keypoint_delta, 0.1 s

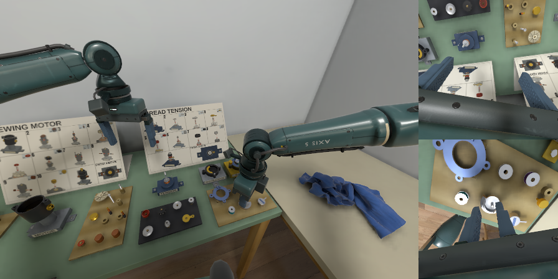R 113 397 265, 1 100 0, 60 0 80, 25. L -223 226 337, 0 100 0, -100 0 7, 110. Base. Camera 439, 0 55 84, 100 0 0

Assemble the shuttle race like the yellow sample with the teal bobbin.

R500510501503499503497499496 L500500500 B500500500
